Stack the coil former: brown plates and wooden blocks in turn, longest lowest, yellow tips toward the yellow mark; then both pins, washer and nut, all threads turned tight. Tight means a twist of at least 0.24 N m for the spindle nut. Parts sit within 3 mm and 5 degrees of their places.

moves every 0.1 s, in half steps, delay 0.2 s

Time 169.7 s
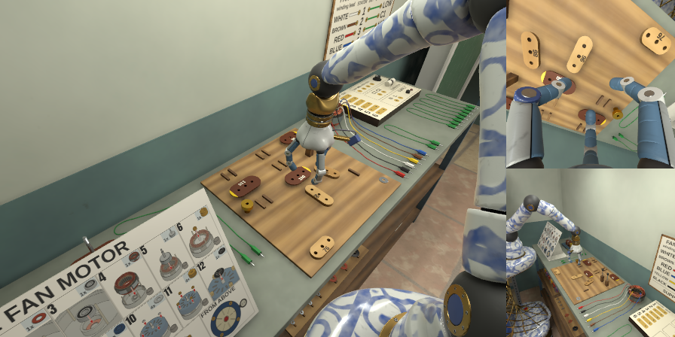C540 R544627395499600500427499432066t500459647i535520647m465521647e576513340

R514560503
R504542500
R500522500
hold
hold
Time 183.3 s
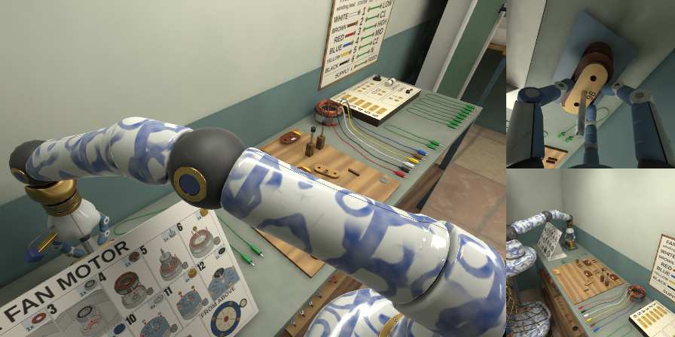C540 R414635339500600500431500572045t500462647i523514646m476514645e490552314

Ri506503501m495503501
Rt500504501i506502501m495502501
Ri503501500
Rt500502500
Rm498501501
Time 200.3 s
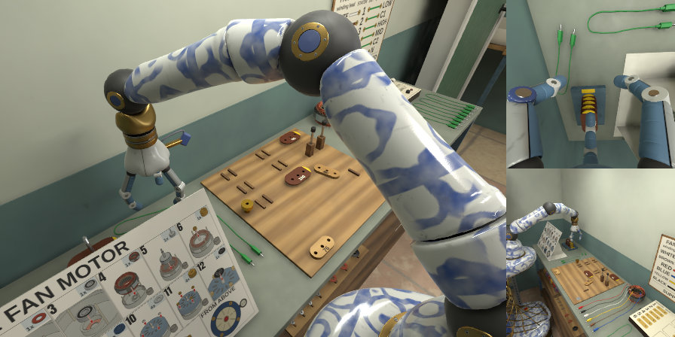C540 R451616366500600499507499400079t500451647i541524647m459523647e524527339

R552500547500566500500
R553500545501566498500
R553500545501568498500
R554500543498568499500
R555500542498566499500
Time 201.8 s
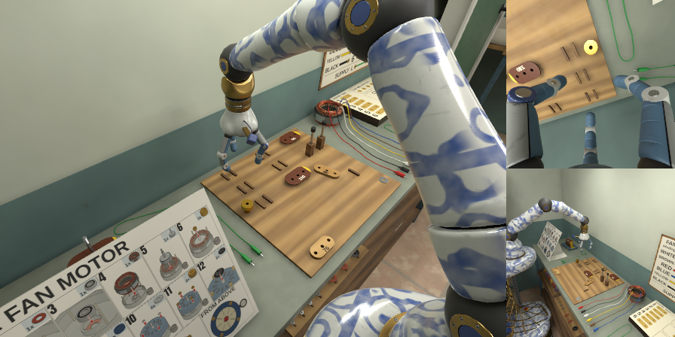C540 R497616400500600499404500528079t500451647i541524647m459523647e542518341

R562500529501566498500
R562498527500566500500
R565498526500566500500
R565500526500566500500
R565500526498566499500
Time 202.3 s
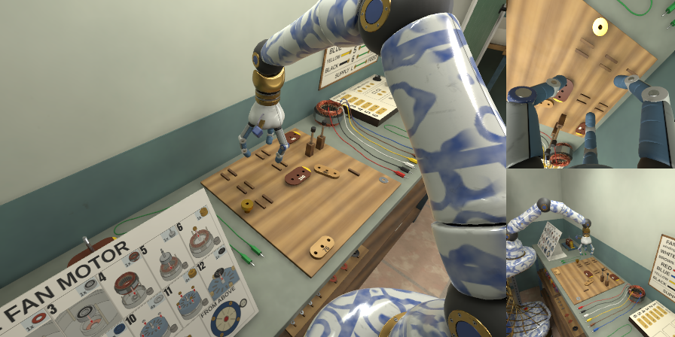C540 R515616409500600500445500583079t500451647i541524647m459523647e546518342

R566500525498566499500
R564502524501566498500
R568504526501568498500
R574506526500568500500
R586514530500564500500
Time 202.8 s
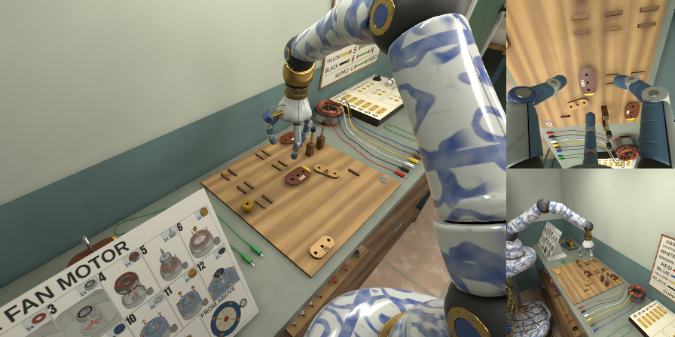C540 R533616416500600500506500600079t500451647i541524647m459523647e550519344

R595524535500558500500
R595542535500546500500
R587560533501530498500
R562572523501514498500
R538574513
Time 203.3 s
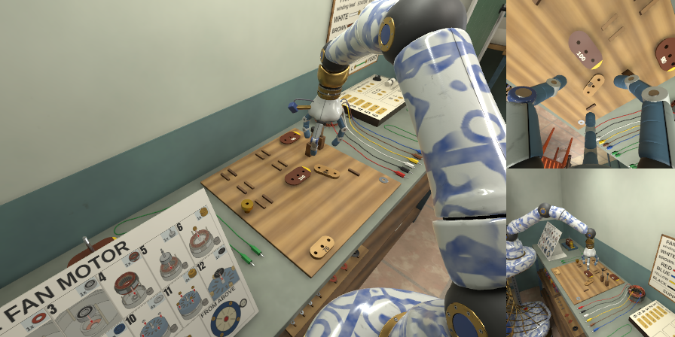C540 R555624424500600499550501587079t500451647i541524647m459523647e558529352

R519562507
R505544503
R500522500
R499506497
hold
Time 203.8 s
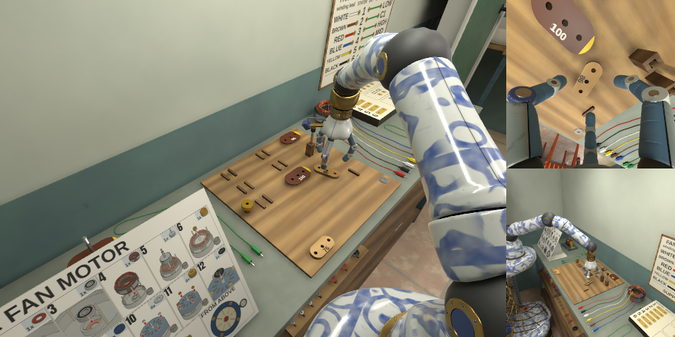C540 R563640427500600499553501585079t500451647i541524647m459523647e561538356

hold
R501516503t500503500i497499500m503499500
R503532504t500508500i495498500m505498500
R504536502t500510500
R503532499t500505500i496497500m504497500
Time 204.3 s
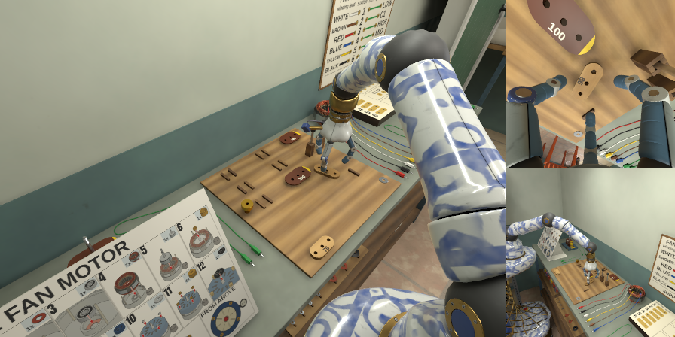C540 R563643427500600499553500585077t500453647i540523647m460523647e561540357

R500524500t500504500i495497500m504497500
R500518500t500503499i496498499m504498499
R500510500t500506498i493496498m507496498
Rt500501500i499499500m501499500
Rt500499501
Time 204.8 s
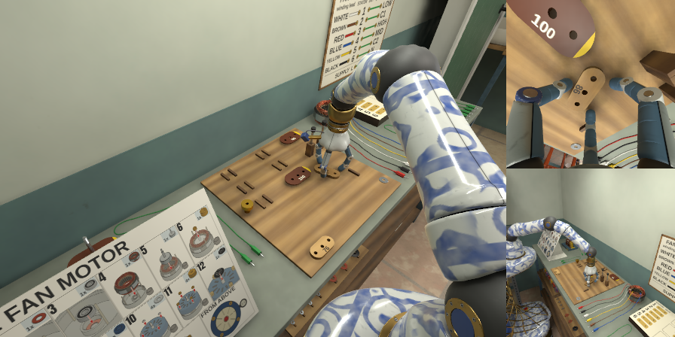C540 R563650427500600499553500585061t500462646i534520646m466520646e561544358

hold
Rt500502500i498499500m502499500
Rt500505500i496498500m504498500
Rt500505500
Rt500505500i496498500m504498500
Rt500505500i496498500m504498500
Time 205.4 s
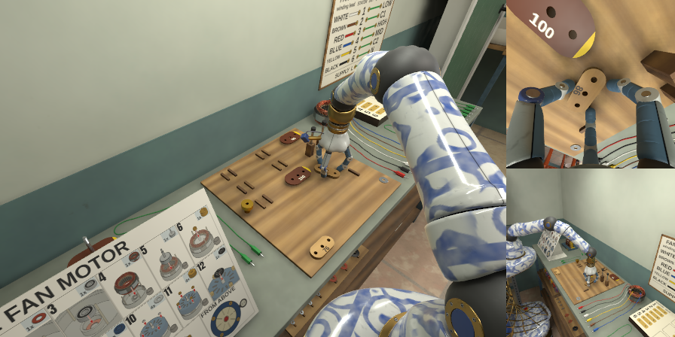C540 R563650427500600500553500585051t500467647i529517647m471517646e561544358

Rt500500499i496497500m500500501
Rt500503499i497497499m503498499
Rt500506498i495496498m506496498
hold
hold
Rm503496499
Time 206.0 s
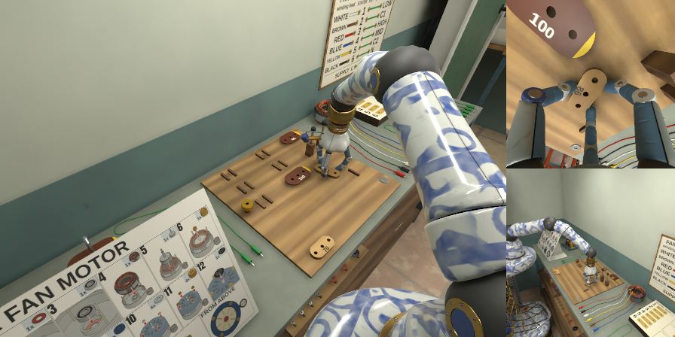C540 R563650427500600500553500585046t500468647i526516646m474516646e561544358

Ri497496499m501496500
Ri497495499
R500498500t500508498i496494498m503495499
R500484500t500512496i492491496m508492496
R500466500
R498444499m506493497
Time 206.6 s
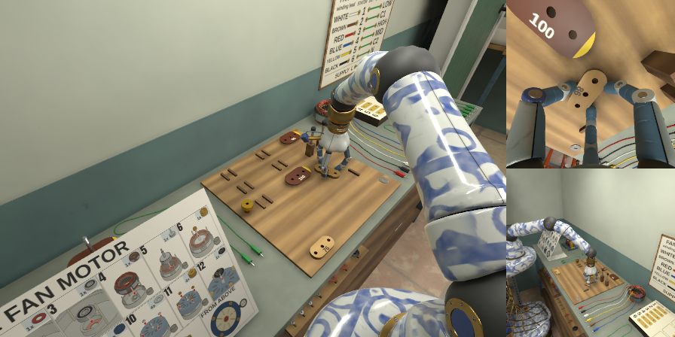C540 R563648427500600499553500585044t500468647i525516646m476515646e561543358

R495426497i494491497m503494498
R487408491500498500500
R474398485500496500500i494490498m502493499
R457398474500492500500
R443408466498486499500
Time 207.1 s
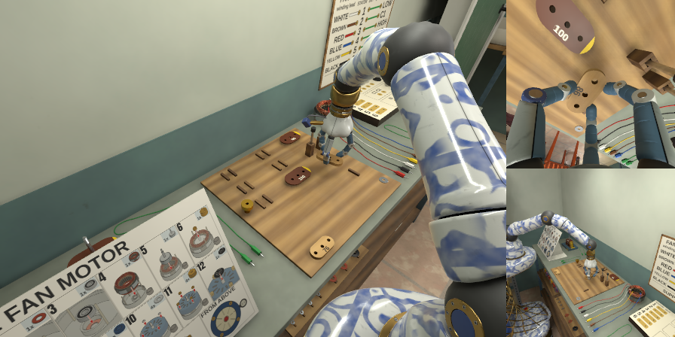C540 R560627425500600500552500586042t500468647i524516645m478514645e559529352

R427424458497480501500i495489497
R415442450497478501500
R408460447500474500500e474454458
R403474444500472500500i496489497m501493499
R401488443498470499500
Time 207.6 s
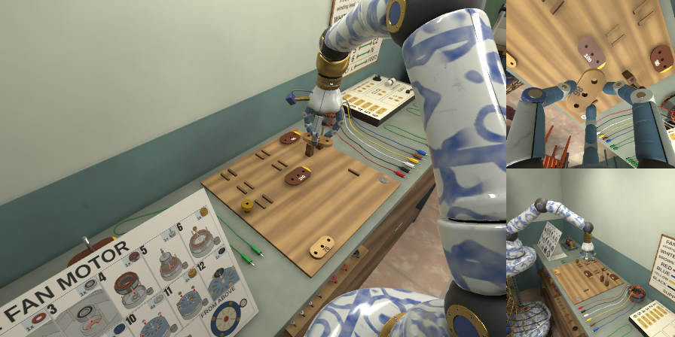C540 R540609413500600501535499594042t500468647i524515646m478514645e552513340

R399496442497470501500
R399498442499470502500
R402498441500472500500m500493499
R399498442500472500500
R399500442497470501500
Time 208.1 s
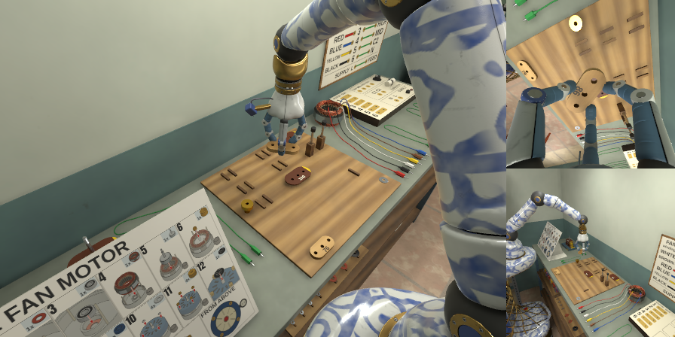C540 R513607397500600501508499600042t500467647i524515646m477514645e542507331

R401500443499470502500
R402500441500470500500
R400498440500470500500
R399498442499472502500
R401500443499472502500
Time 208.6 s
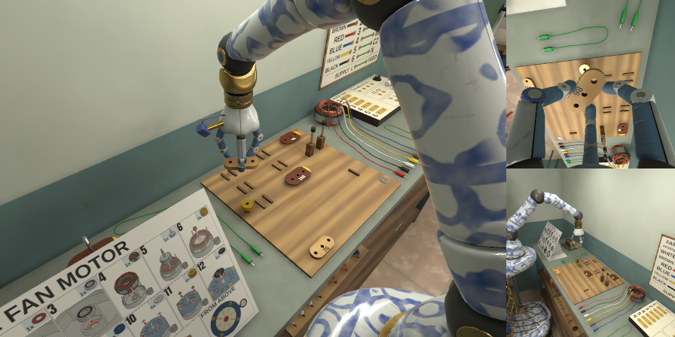C540 R489607383501600500482500598042t500467647i524515646m477513646e532507325

R402500441499470502500
R400500440500470500500
R399500442500470500500
R401500443499470502500
R402500441499472502500
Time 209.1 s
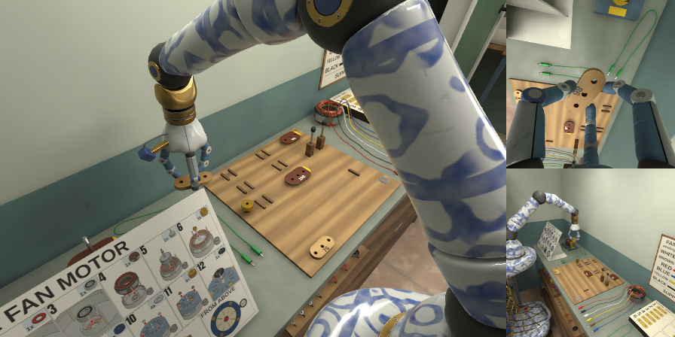C540 R459607365500600500453500588042t500467647i524515646m477513646e519512321

R402500441502474501500
R401502443502476501500
R401506443499482502500
R403508444499486502500
R414514449
